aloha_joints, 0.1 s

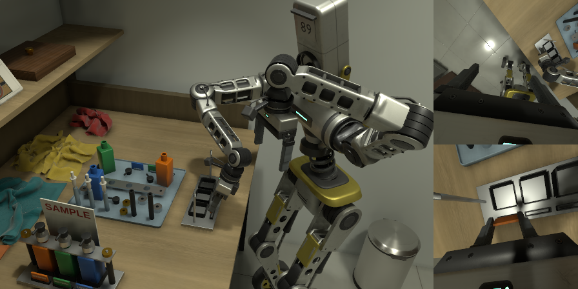R joints 86 14 -109 110 -120 84 139, 394 -29 62, 35 -13 -93, -57 -81 -10, 49. L joints 154 44 -123 95 -46 103 -137, 370 236 443, 0 0 -100, 0 -100 0, 110. Torso joints 440. Base. Camera 820 892 977, -35 -76 -55, -92 40 4
[2.692, 0.762, -2.142, 1.664, -0.805, 1.799, -2.383, 1.00, 1.499, 0.246, -1.906, 1.924, -2.102, 1.462, 2.420, 0.44, 0.440, 0.000, 0.000, 0.000]

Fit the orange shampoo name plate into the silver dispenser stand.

[2.692, 0.764, -2.142, 1.664, -0.805, 1.799, -2.383, 1.00, 1.489, 0.237, -1.910, 1.913, -2.108, 1.463, 2.430, 0.39, 0.440, 0.000, 0.000, 0.000]
